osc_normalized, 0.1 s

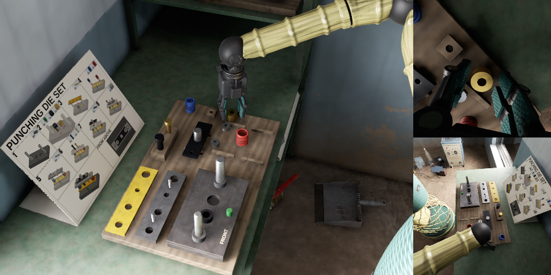R 701 -449 56, 0 -1 -100, -83 -55 0, 48. Camera 354 596 1080, 27 -64 -72, -93 -37 -1

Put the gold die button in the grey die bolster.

[0.000, 0.000, 0.000, 0.000, 0.000, 0.000, 0.15]
